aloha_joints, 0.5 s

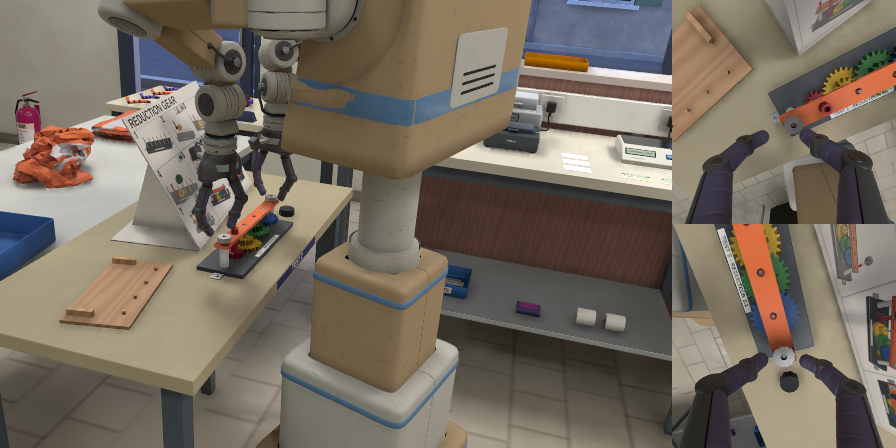R joints 70 19 -94 79 -73 -15 147, 388 -169 83, 0 6 -100, 100 0 0, 36, tips 0 -26 146, 0 26 147. L joints 87 -1 -121 94 -59 -6 -93, 314 81 101, 0 0 -100, -12 -99 0, 35, tips 0 26 146, 0 -25 147. Torso joints 614. Base. Camera -459 911 594, 49 -78 -39, -83 -55 7
[1.513, -0.016, -2.113, 1.638, -1.037, -0.100, -1.621, 0.28, 0.000, 0.026, 0.146, 0.000, -0.025, 0.147, 1.217, 0.339, -1.639, 1.373, -1.266, -0.266, 2.569, 0.28, 0.000, -0.026, 0.146, 0.000, 0.026, 0.147, 0.614, 0.000, 0.000, 0.000]

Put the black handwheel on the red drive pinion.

[1.605, 0.356, -2.099, 1.975, -1.084, -0.174, -1.408, 0.27, 0.000, 0.026, 0.146, 0.000, -0.025, 0.147, 1.088, 0.648, -1.521, 1.554, -1.024, -0.242, 2.608, 0.34, 0.000, -0.032, 0.146, 0.000, 0.032, 0.147, 0.614, 0.000, 0.000, 0.000]
